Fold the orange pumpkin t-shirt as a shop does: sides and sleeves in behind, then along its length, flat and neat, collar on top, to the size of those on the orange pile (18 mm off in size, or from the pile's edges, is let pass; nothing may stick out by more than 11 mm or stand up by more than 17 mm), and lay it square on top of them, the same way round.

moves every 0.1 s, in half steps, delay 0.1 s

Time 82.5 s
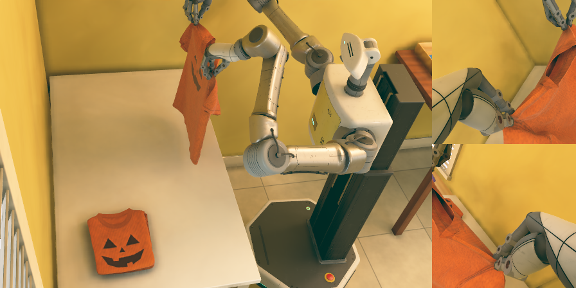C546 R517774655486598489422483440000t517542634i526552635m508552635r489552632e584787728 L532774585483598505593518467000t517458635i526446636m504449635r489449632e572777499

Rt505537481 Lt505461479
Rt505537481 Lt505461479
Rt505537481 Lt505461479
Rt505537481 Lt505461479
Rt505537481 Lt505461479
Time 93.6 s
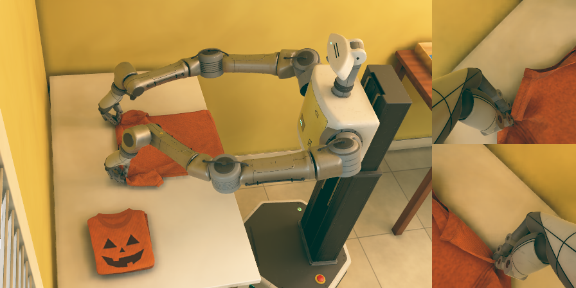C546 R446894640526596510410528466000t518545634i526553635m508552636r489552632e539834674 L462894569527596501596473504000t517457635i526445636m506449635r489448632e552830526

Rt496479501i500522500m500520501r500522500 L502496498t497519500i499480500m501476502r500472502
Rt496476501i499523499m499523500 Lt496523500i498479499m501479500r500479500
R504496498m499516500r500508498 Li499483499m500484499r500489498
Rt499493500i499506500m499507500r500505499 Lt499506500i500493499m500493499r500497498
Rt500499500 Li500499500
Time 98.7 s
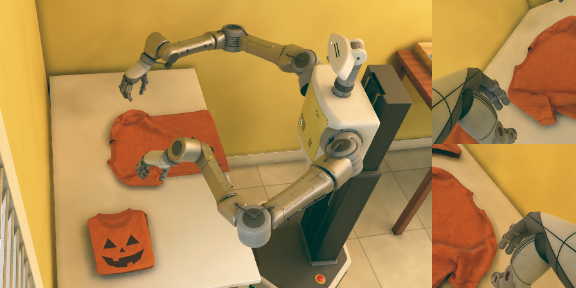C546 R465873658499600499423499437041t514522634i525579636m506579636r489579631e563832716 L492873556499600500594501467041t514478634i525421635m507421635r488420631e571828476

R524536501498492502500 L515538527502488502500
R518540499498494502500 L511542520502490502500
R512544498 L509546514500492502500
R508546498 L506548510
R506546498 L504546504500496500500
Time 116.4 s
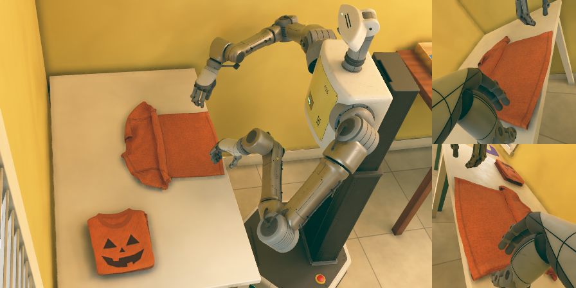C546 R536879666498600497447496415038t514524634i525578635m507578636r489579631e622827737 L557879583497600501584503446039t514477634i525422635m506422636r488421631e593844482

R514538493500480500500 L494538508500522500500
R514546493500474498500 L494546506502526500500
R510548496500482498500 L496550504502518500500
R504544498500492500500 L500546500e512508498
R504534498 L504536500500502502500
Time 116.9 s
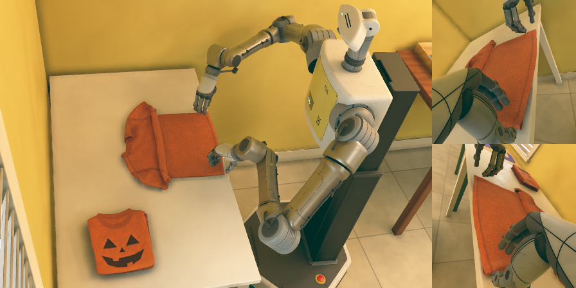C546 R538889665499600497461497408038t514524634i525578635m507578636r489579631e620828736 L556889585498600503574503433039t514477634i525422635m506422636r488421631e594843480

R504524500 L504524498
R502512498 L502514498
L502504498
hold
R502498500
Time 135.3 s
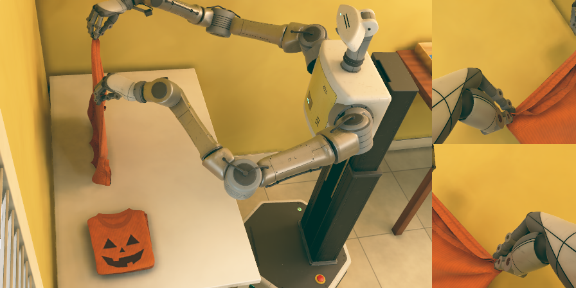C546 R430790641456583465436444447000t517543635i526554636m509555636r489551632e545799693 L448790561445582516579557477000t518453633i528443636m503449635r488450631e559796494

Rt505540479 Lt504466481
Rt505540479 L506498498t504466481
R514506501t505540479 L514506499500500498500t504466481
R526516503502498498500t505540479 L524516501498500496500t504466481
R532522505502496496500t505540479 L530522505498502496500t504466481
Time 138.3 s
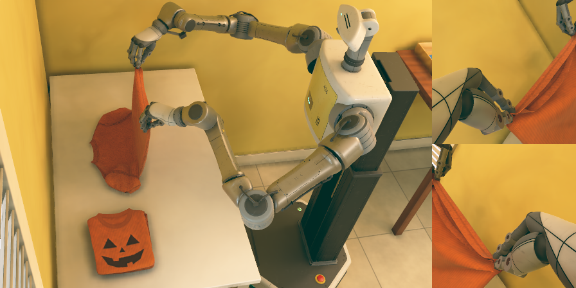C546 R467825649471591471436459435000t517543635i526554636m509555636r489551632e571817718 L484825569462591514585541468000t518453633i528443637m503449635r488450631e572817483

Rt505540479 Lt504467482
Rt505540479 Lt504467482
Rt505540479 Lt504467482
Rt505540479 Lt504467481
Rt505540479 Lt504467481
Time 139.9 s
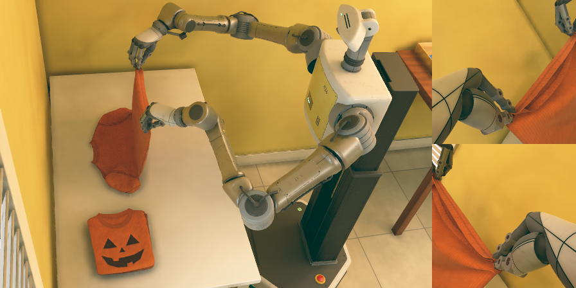C546 R467826649471591471436459435000t517543635i526554636m509555636r489551632e571818719 L485825569462591514585541468000t518453633i528443637m503449635r488450631e572817483

R536532507504496498500t505540479 L538534507500504496500t504467482
R544540508504494496500t505540479 L544542508498506496500t504467482e518518489
R548542508504494496500t505540479 L546544508498506496500t504467482
R548542508504494496500t505540479 L548544508498506494500t504467482
R546542508504494496500t505540479 L548542506498506494500t504467482
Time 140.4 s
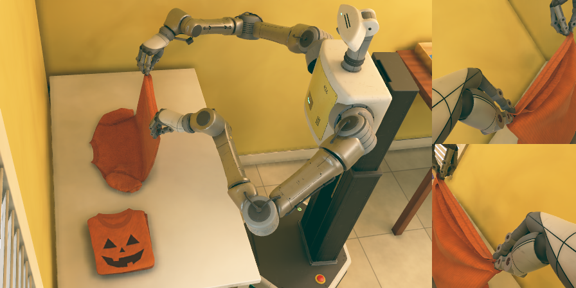C546 R476835651474593473438462431000t517544635i526554636m509555636r489551632e579820723 L494835572465592514585538464000t518453633i528443637m503449635r488450631e577823481

R546542508504494496500t505540479 L548544508498506494500t504467482
R548542508504494496500t505540479 L548544508498506494500t504467482
R548542508504494496500t505540479 L546542508498506496500t504467482
R548542508504494498500t505540479 L548542508498506496500t504467482i491525488
R548542508506494498500t505540479 L548542508498506494500t504467482
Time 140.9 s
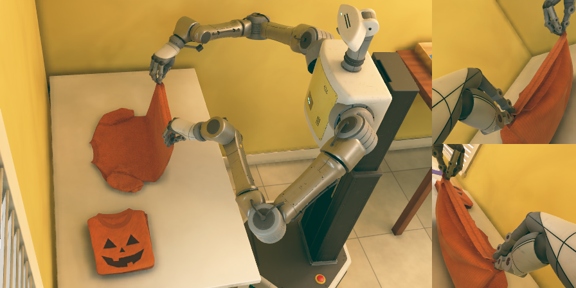C546 R489846654479594474440467427000t517544635i526554636m509555636r489551632e589823728 L507847574470594514585533459000t518453633i528443637m503449635r488450631e583830480

R548540508506494496500t505540479 L548542508498506494500t504467482
R548540508504494496500t505540479 L548542508498506494500t504467482
R548540508504494496500t505540479 L548542510t504467482e520520497
R548540510504492496500t505540479 L548542510498506496500t504467482e520520497
R550542508504492496500t505540479 L548542508498508494500t504467482e522522499
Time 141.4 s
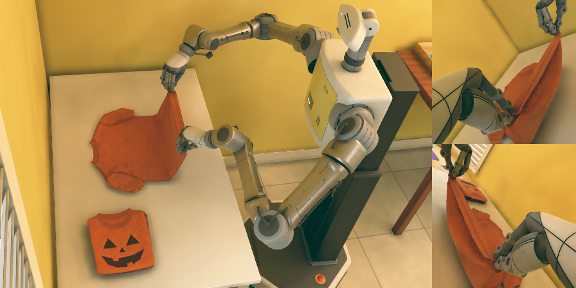C546 R501858657482596477443471423000t517544635i526554636m509555636r489551632e598824732 L519858577475596514584529454000t518453633i528443637m503449635r488450631e589836479

R550542508506492496500t505540479 L550542510498508494500t504467482e522522499
R548542508506494498500t505540479 L548542510498506494500t504467482
R548542508504494498500t505540479 L548544508498508494500t504467482
R548540510504492496500t505540479 L548542508498508496500t504467482
R550540510506492496500t505540479 L550542510496508496500t504467482
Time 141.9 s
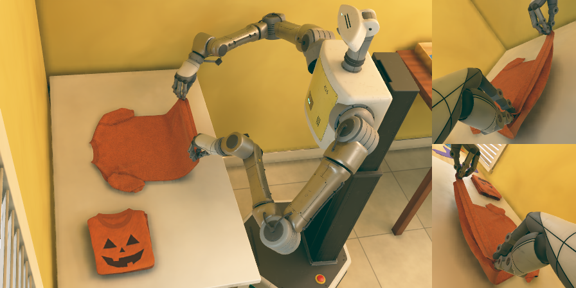C546 R514870660486597480448476418000t517544635i526554636m509556636r489551632e608825735 L531870580480597513582524448000t518453633i528443637m503449635r488450631e595842479

R550540508506492498500t505540479 L550538510496508496500t504467482
R552540508504492498500t505540479 L552538510498506494500t504467482
R552536508504494496500t505540479 L552538510498506494500t504467482e522516501
R552534510506494496500t505540479 L552538510498508496500t504467482e520514501
R552532510506494498500t505540478 L552534510498506496500t504467482
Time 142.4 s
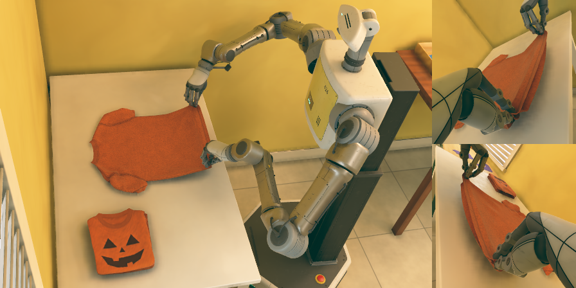C546 R527881662490598483453481414000t517544635i526554636m509556636r489551632e616824738 L545881583485598512580519443000t518453633i528443637m503449635r488450631e602848479

R554532510504494498500t505540478 L554532510498504496500t504467482
R558530510t505540479 L557530512498504496500t504467482
R557528512502496498500t505540479 L556528510498504498500t504467482
R552524510504496498500t505540479 L554524510498504498500t504467482
R546518506t505540479e532498503 L546520508t504467482
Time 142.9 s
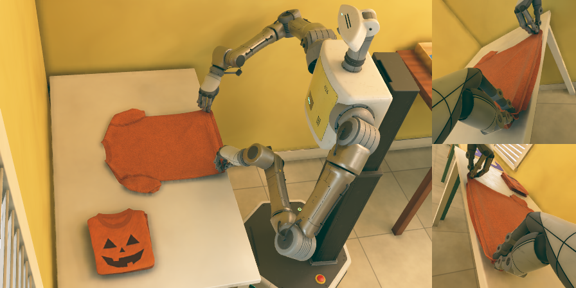C546 R541890666493599486456484411000t517544635i526554636m509556637r489551632e626822740 L559890586488599510577516439000t518453633i528443637m503449635r488450631e610855481

R536514507t505540479 L536516507498502498500t504467482
R524508505502498500500t505540479 L524510505t504467482
R512504502t505540479 L512504502t504467482
Rt505540479 Lt504467482
Rt505540479 Lt504467482
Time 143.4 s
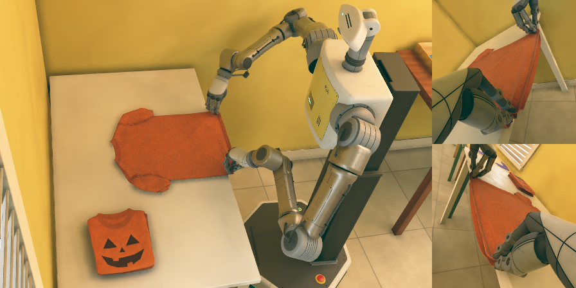C546 R549893668494599488458486410000t517544635i526554636m509556637r489551632e632821741 L567893588489599509577514437000t518453633i528443637m503449635r488450631e615858483

Rt505540479 Lt504467482
Rt505540479 Lt504467482
Rt505540479 Lt504467482
Rt505540479 L500500498t504467482
Rt505540479 Lt504467482
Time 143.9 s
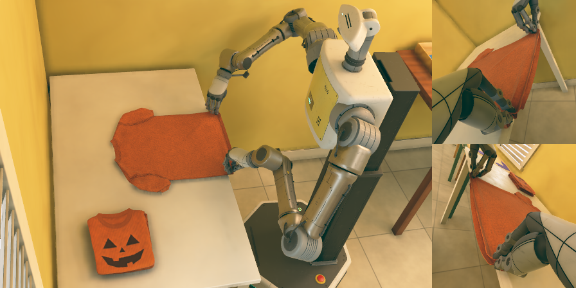C546 R549893667494599488458486410000t517544635i526554636m509556637r489551632e632821741 L567893588489599509577514437000t518453633i528443637m503449635r488450631e615858483

Rt505540479 Lt504467482
Rt505540479 Lt504467482
Rt505540479 Lt504467482
Rt505540479 Lt504467482
Rt505540479 Lt504467482
Rt505540479 Lt504467482
Rt505540479 Lt504467482
Rt505537481i494481491m496487493r500501500 Lt504467482
R504500502t502520490i497493496m498497496r500509500 Lt504467482
R506500504t498495498i499511500m499511498r500517501 Lt504467482
R506500506t497482500i500518501m501514500r500520501 Lt504467482
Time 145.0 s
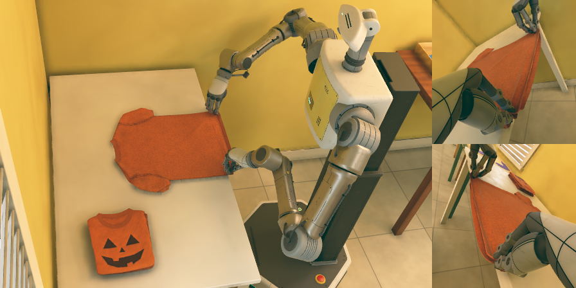C546 R549893668494599488458486410000t518545635i526555636m506556636r489553632e632821741 L567894587489599509577514437000t518453633i528443637m503449635r488450631e615858483

R504500506t496478500i500519500m500519500r500512499 Lt504467482
R504502506t497484501i499513499m499512500r500509499 Lt504467482
R506502506t499495500i499504499m500506500 Lt504467482
R506502506 Lt504467482
R504500506m500499500 Lt504467482
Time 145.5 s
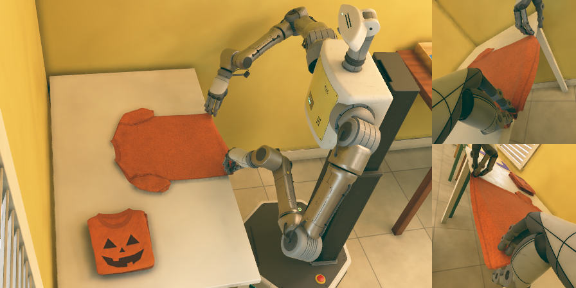C546 R550894669494599487458486410035t514525634i525576635m506576635r489575631e633819741 L567894587489599509577514437000t518453633i528443637m503449635r488450631e615858483

Rt500501500 Lt504467482
Lt504467482
Lt504467482
Lt504467482
Lt504467482
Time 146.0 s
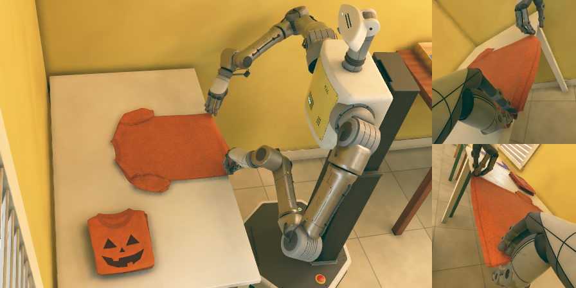C546 R550894670494599488458486410033t515526634i525575635m506575635r489576632e633819742 L567894587489599509577514437000t518453633i528443637m503449635r488450631e615858483

Lt504467482
R504496498t500499500i500501500m500502500r500502500 Lt504467482
R504482500t499496500i500504500m500504500r500504500 Lt504467482
R502464500 Lt504467482
R502450498 Lt504467482
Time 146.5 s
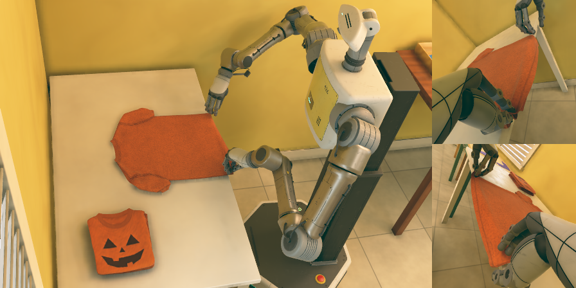C546 R551893671494599488458486410035t514525634i525576635m506577635r489578632e633818742 L567894587489599509577514437000t518453633i528443637m503449635r488450631e615858483

R500446496 Lt504467482
R494450488500498500500 Lt504467482
R485458481502496498500 Lt504467482
R473462469502494500500 Lt504467482
R462466457500494500500 Lt504467482
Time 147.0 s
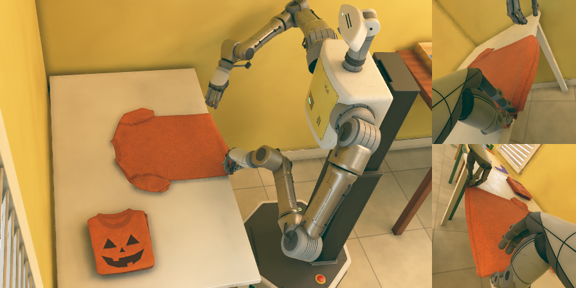C546 R549881669494599488459487410040t514522634i525579635m506579635r489580632e630811744 L567894587489599509577514437000t518453633i528443637m503449635r488450631e615858483

R454470448500494500500 Lt504467482
R448472440 Lt504467482
R445474432500496500500 Lt504467482
R443474428502494500500 Lt504467482
R441478424502494500500 Lt504467482
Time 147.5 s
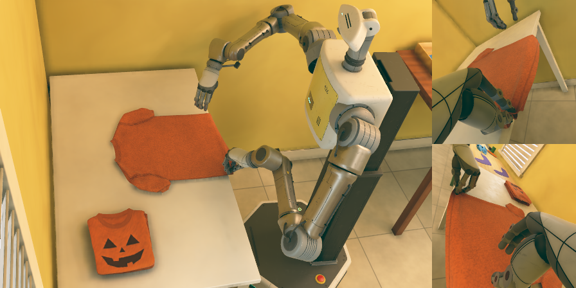C546 R536874655495599489463488408040t514522634i525579635m506579635r489580632e613819739 L567894587489599509577514437000t518453633i528443637m503449635r488450631e615858483

R439480424500496500500 Lt504467482
R443484424500496500500 Lt504467482
R447488426500494502500 Lt504467482
R453492428500494502500 Lt504467482
R457494432502496500500 Lt504467482
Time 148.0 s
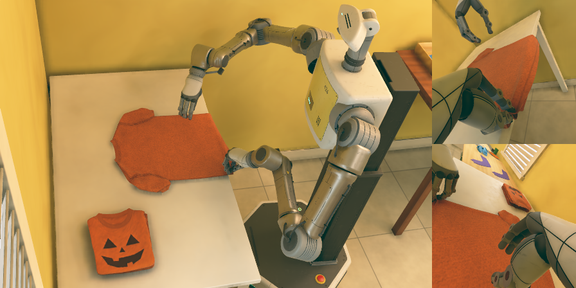C546 R520870635497599490468489406040t514522634i525579635m506579635r489580632e590829726 L567894587489599509577514437000t518453633i528443637m503449635r488450631e615858483

R461494433502496500500 Lt504467482
R463496435 Lt504467482
R465498435502496502500 Lt504467482
R467498435502496502500 Lt504467482
R469496433502496502500 Lt504467482
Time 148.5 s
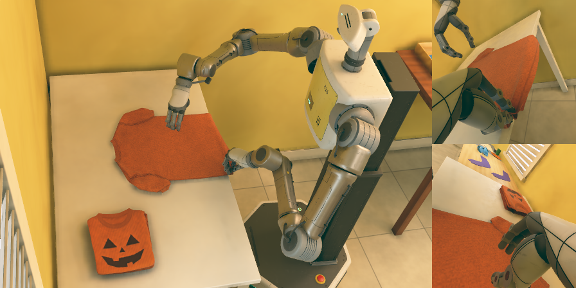C546 R509869618498600491472491404040t514522634i525579635m506579635r489580632e574833711 L567894587489599509577514437000t518453633i528443637m503449635r488450631e615858483

R469498433502496500500 Lt504467482
R469500431 Lt504467482
R471498431500496502500 Lt504467482
R473500429502496502500 Lt504467482
R473500429502496500500 Lt504467482
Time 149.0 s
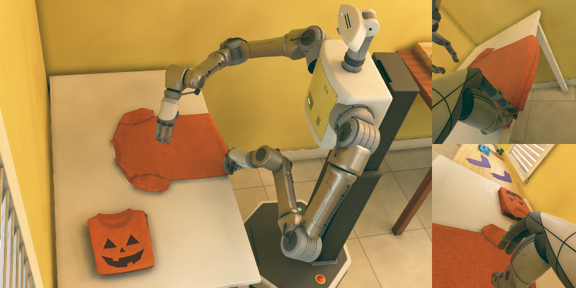C546 R501870600499600493475493403040t514522634i525579635m506579635r489580632e561834694 L567894587489599509577514438000t518453633i528443637m503449635r488450631e615858483

R473500429502496500500 Lt504467482
R475500429 Lt504467482
R475502427500496502500 Lt504467482
R477504427502496502500 Lt504467482
R479504425502496502500 Lt504467482
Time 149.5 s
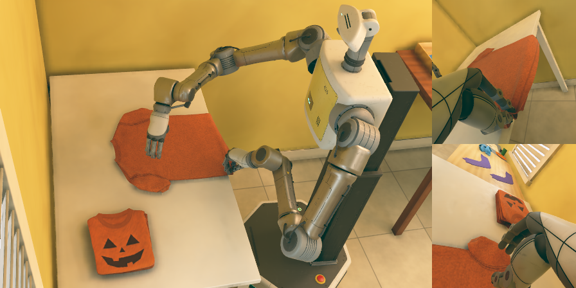C546 R493870581499600495479495402040t514522634i525579635m506579635r489580632e552832676 L567894587489599509577514438000t518453633i528443637m503449635r488450631e615858483

R479504425 Lt504467482
R481504429500496500500 Lt504467482
R484504437502496500500 Lt504467482
R488502450 Lt504467482
R493502464 Lt504467482
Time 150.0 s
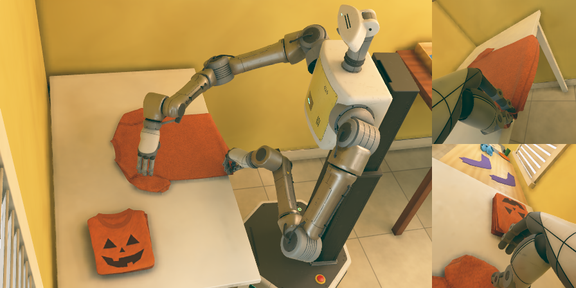C546 R487872562500600497483497402040t514522634i525579635m506579635r489580632e546829655 L567894587489599509577514438000t518453633i528443637m503449635r488450631e615858483

R497500482 Lt504467482
Lt504467482
Lt504467482
Lt504467482
Lt504467482
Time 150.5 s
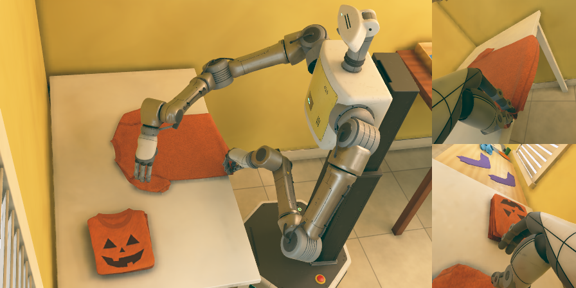C546 R486873557500600497483497402041t514522634i525579635m506579635r489580632e545828650 L567894587489599509577514437000t518453633i528443637m503449635r488450631e615858483

Lt504467482
R502498502 Lt504467482
R502500504 Lt504467482
Lt504467482
Lt504467482
Lt504467482
Lt504467482
R502502502502498500500 Lt504467482
R500512504504496500500 Lt504467482
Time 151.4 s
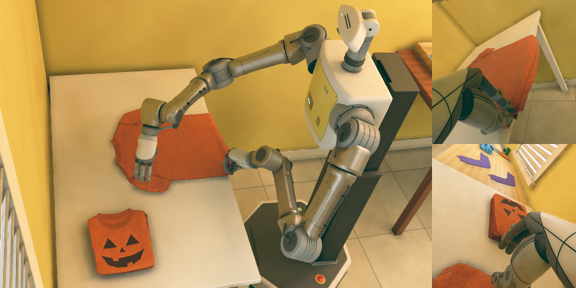C546 R486873557500600497483497402041t514522634i525579635m506579635r489580632e545828650 L567894587489599509577514438000t518453633i528443637m503449635r488450631e615858483

R498526506506496500500 Lt504467482
R496542508510496500500 Lt504467482
R498550506512496500500 Lt504467482
R500554504510496500500 Lt504467482
R502550504506496500500 Lt504467482
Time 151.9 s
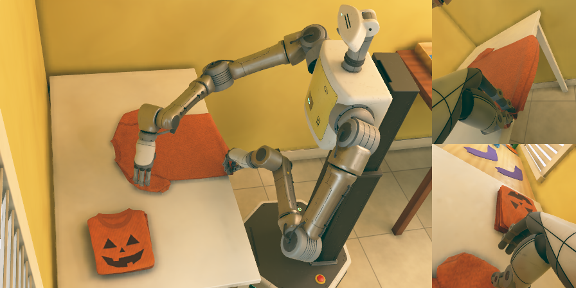C546 R485882559500600504486504401041t514522634i525579635m506579635r489580632e545828646 L567894587489599509577514438000t518453633i528443637m503449635r488450631e615858483

R502546502504498500500 Lt504467482
R502538502 Lt504467482
R502530502 Lt504467482
R502518504 Lt504467482
R502508502 Lt504467482
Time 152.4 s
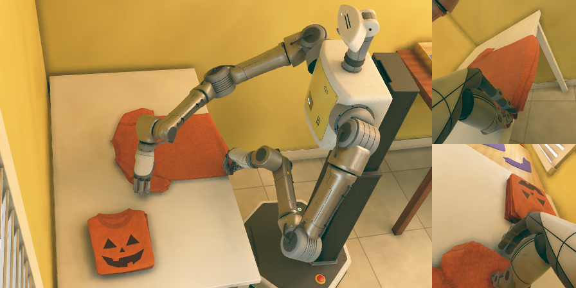C546 R485894559501600507488507401040t514522634i525579635m506579635r489580632e547830641 L567894587489599509577514438000t518453633i528443637m503449635r488450631e615858483

Lt504467482
Lt504467482
Lt504467482
Lt504467482
R502500502 Lt504467482
Lt504467482
Lt504467482
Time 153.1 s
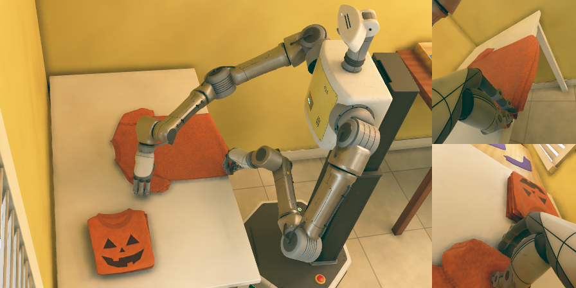C546 R485895559501600507488507401041t514522634i525579635m506579635r489580632e548831641 L567894587489599509577514438000t518453633i528443637m503449635r488450631e615858483

Lt504467482
R502500502 Lt504467482
Lt504467482
Lt504467482
Lt504467482
Lt504467482
Lt504467482
Rt501504500i500497500m500497500r500496500 Lt504467482
Rt501506500i500495500m500495500r500494500 Lt504467482
Rt501506500 Lt504467482
Rt501505500i500495500m500495500r500494500 Lt504467482
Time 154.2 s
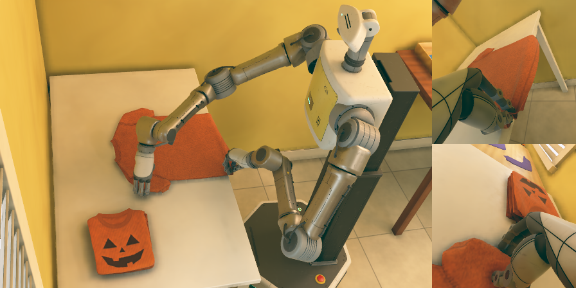C546 R485895559501600507488507401035t514525634i525577635m506576635r489576632e548831641 L567894587489599509577514438000t518453633i528443637m503449635r488450631e615858483

Rt501504500i500495500m500495500r500494500 Lt504467482
Rt501504500i500495500m500495500r500494500 Lt504467482
Rt501504500i500495500m500495500r500494500 Lt504467482
R504500502t501504500i500495500m500495500r500494500 Lt504467482
Rt501504500i500495500m500495500r500494500 Lt504467482
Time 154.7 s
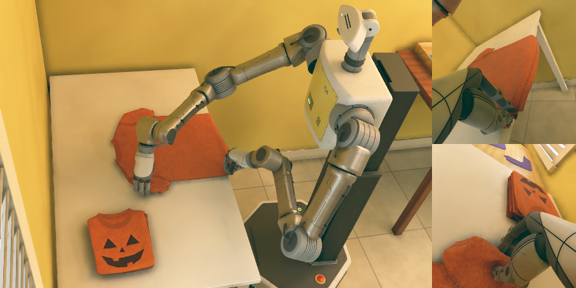C546 R485895559501600507488507401022t515531634i525570636m506569635r489567632e548831641 L567894587489599509577514438000t518453633i528443637m503449635r488450631e615858483

Rt501505500i500495500m500495500r500494500 Lt504467482
Rt501505500i500494500m500495500r500494500 Lt504467482
Rt501505500i500494500m500495500r500494500 Lt504467482
Rt501506500i500494500m500495500r500494500 Lt504467482
Rt501506500i500494500m500495500r500494499 Lt504467482
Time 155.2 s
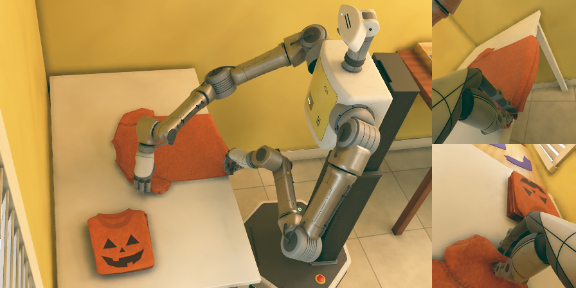C546 R485895560501600507488507401009t516536635i525562636m506561635r489558632e548831641 L567894587489599509577514437000t518453633i528443637m503449635r488450631e615858483

R502500500t501507500i500493500m500495500 Lt504467482
Rt501505499i500493499m500494500r500497500 Lt504467482
Rt501504498i500493498m500494499 Lt504467482
Rt502513496i499494498m500497498 Lt504467482
Rt503528491i496488495m499494496 Lt504467482
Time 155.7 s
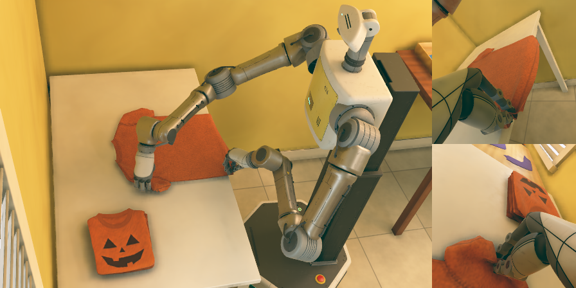C546 R485895559501600507488507401002t516537636i526555636m507555637r489552632e548831641 L567894587489599509577514438000t518453633i528443637m503449635r488450631e615858483

R502498502t505541482i494482491m499490494 Lt504467482
Rt506543478i494479489m499488493 Lt504467482
R502500500t506542479 Lt504467482
Rt506541479 Lt504467482
Rt506541479 Lt504467482
Rt505540479 Lt504467482
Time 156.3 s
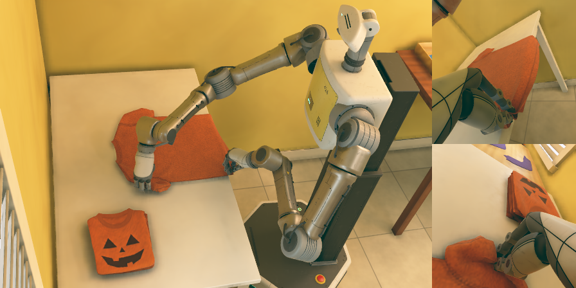C546 R485895559501600507488507401000t517541635i526555636m506556636r489551632e548831641 L567894587489599509577514437000t518453633i528443637m503449635r488450631e615858483

R502502500t505540479 Lt504467482
Rt505540479 Lt504467482
R502500502t505540479 Lt504467482
Rt505540479 Lt504467482
Rt505540479 Lt504467482
Rt505540479 Lt504467482
Rt505540479 Lt504467482
Rt505540479 Lt504467482
Rt505540479 Lt504467482
Rt505540479 Lt504467482
Rt505540479 Lt504467482
Rt505540479 Lt504467482
Rt505540479 Lt504467482
Rt505540479 Lt504467482
R502496502498500500500t505540479 L502496502t504467482
R502488504496500500500t505540479 L500490504500502498500t504467482e480490497
R502476508494498502500t505540479 L500484506498506496500t504467482
R500462512492498502500t505540479 L498478508496508494500t504467482
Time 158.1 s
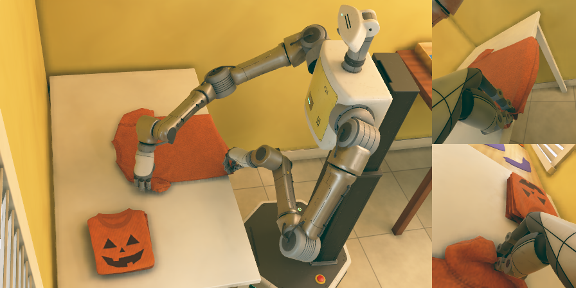C546 R485894560501600506488506401000t517542635i526555636m506556636r489551632e548831642 L567892587490599509576514437000t518453633i528443637m503449635r488450631e614858483

R499456516492498500500t505540479 L498474510494508494500t504467482
R499458520490498500500t505540479 L499474514494508494500t504467482
R499462522490498500500t505540479 L499476514494508494500t504467482
R499468524490496500500t505540479 L497480516494508494500t504467482
R497470526490496500500t505540479 L497482518494508494500t504467482
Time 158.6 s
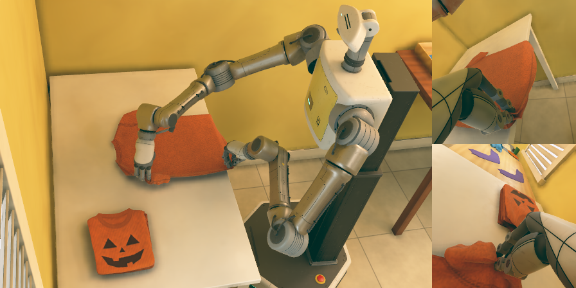C546 R484884564499600497490497401000t517542635i526555636m506556636r489551632e547831650 L566887590496600504572506431000t518453633i528443637m503449635r488450631e603853484

R495472530490496500500t505540479 L497484518494508494500t504467482
R495474534490496500500t505540479 L497484522494510494500t504467482
R493476538488496500500t505540479 L495486524492510492500t504467482
R494478542488496500500t505540479 L495488526492510492500t504467482
R494480544490496500500t505540479 L495488528494510494500t504467482
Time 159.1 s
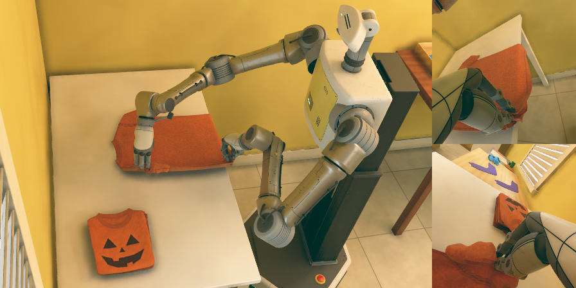C546 R482878572499599488494488401000t517542635i526555636m506556636r489551632e547831660 L565883595502600498566497425000t518453633i528443637m503449635r488450631e592849490

R494484544490496500500t505540479 L495490528494510494500t504467482
R494488542488496500500t505540479 L495492528492510494500t504467482
R494494542488494498500t505540479 L495496528492510494500t504467482
R492498542488494498500t505540479 L495500528492510494500t504467482
R492502544488496500500t505540479 L495502528492510494500t504467482e463478533
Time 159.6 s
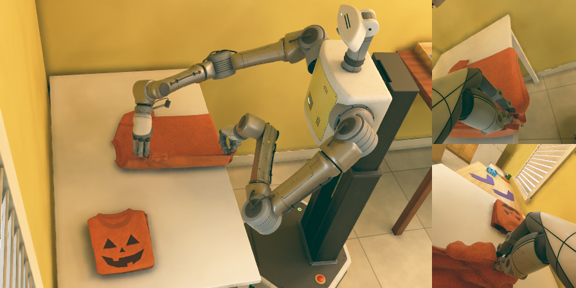C546 R480875583499597477498477403000t517542635i526555636m506556636r489551632e549831668 L563882603507599491559488420000t518453633i528443637m503449635r488450631e582845499

R492506546488496500500t505540479 L495504528492510494500t504467482
R494508544488494500500t505540479 L495506528492510494500t504467482
R494512542488494498500t505540479 L495508526492510494500t504467482
R493514538490496498500t505540479 L495510524492510494500t504467482
R495516534490496500500t505540479 L497510522492510494500t504467482
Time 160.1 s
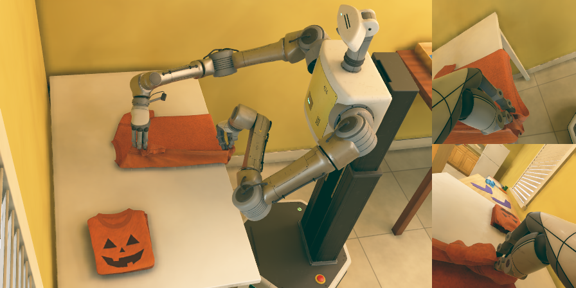C546 R477877594501594466502466406000t517542635i526556636m506556636r489551632e551833673 L562884610511598482550479416000t518453633i528443637m503449635r488450631e573840509

R495518530490496500500t505540479 L499510520492510494500t504467482
R497522526490496498500t505540479 L499514518492508496500t504467482
R497524522492496498500t505540479 L499518514494508498500t504467482
R499530520492498500500t505540479 L498520512494508498500t504467482
R499534518494498500500t505539479 L498520510494508498500t504467482
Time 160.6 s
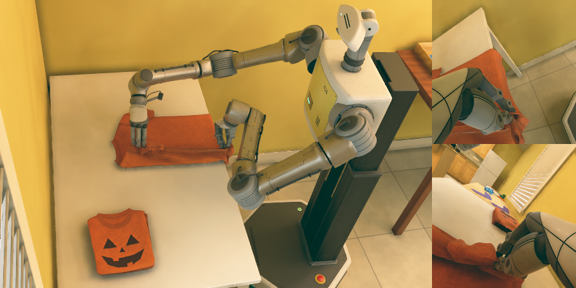C546 R476883602503591458505458409000t517542635i526556636m506556636r489551632e551833672 L561888614513596474542471414000t518452633i528443637m503449635r488450631e569838517

R499538516494498500500t505539479 L500522510496508498500t504467482
R500532510494498500500t505539479 L500520506496506498500t504467482
R502524506496498500500t505539479 L500516502498504498500t504467482
R502512502t505539480 L502508502t504467482
R504504500t505539480 L504502500500502500500t504467482
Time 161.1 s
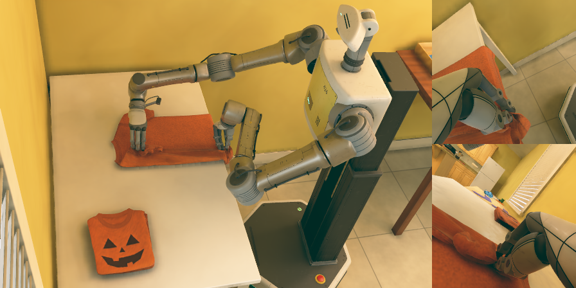C546 R475892605503588453507452412000t517543635i526556636m506556636r489551632e549832665 L560893616514594469537466413000t518452633i528443637m503449635r488450631e568838522

R506500500t505539480 L502500500t504467482
Rt505539479 Lt504467482
R504498500500500500500t505539479 Lt504467482
Rt505539479 Lt504467482
Rt505539480 Lt504467482
